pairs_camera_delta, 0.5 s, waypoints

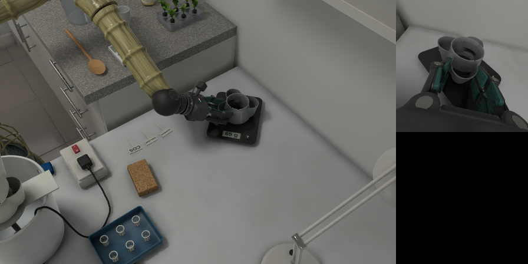R 79 -71 1284, 75 9 65, 41 71 -57, 54. Camera 1023, 0 -63 -78

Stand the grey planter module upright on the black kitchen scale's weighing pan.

position x=+0 y=+1 z=+0 rotation rx=-0.1 ry=+0.0 rz=+0.0 grip=+12
